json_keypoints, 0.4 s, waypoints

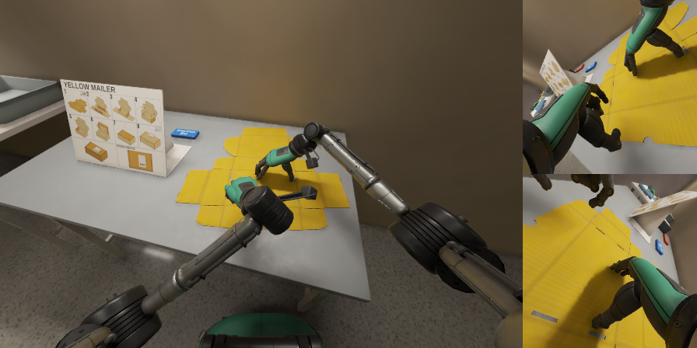R 576 -48 794, 2 3 -100, 8 100 3, 96, tips 15 -13 122, 21 106 124, 4 108 125, -13 107 122, -28 104 102. L 425 43 854, 13 17 -98, -92 -36 -18, 38, tips 15 -10 115, 15 -83 116, 6 -44 74, -10 -41 66, -22 -39 60. Base. Head 0 38. Camera 150 0 1269, 69 0 -73, 0 -100 0
{"right": {"points": [573.2, -51.9, 914.4, 571.3, -106.2, 792.7, 580.9, 9.3, 796.2], "thumb": [15.4, -13.5, 121.7], "index": [21.1, 105.7, 124.2], "middle": [4.0, 107.9, 124.9], "ring": [-12.5, 106.7, 121.6], "little": [-28.2, 104.4, 102.2]}, "left": {"points": [410.0, 23.3, 971.5, 398.8, 33.0, 848.9, 451.9, 53.6, 859.4], "thumb": [15.3, -10.3, 114.7], "index": [15.4, -83.0, 116.0], "middle": [6.1, -43.6, 74.3], "ring": [-10.1, -40.6, 66.2], "little": [-21.5, -39.3, 59.8]}, "base": [0.0, 0.0, 0.000], "head": [0.001, 0.664]}

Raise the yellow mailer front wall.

{"right": {"points": [573.1, -50.3, 899.2, 568.4, -104.9, 779.2, 577.1, 4.4, 779.2], "thumb": [18.4, -8.2, 122.7], "index": [21.1, 105.6, 124.2], "middle": [6.1, 94.6, 127.8], "ring": [-12.6, 106.7, 121.6]}, "left": {"points": [366.3, 29.0, 964.0, 369.9, 30.9, 840.0, 428.6, 43.6, 857.8], "thumb": [15.1, -8.0, 117.5], "index": [14.9, -86.2, 119.1], "middle": [6.1, -43.6, 75.1], "ring": [-10.4, -40.4, 67.1], "little": [-21.5, -38.7, 59.2]}, "base": [0.0, -0.2, 0.000]}
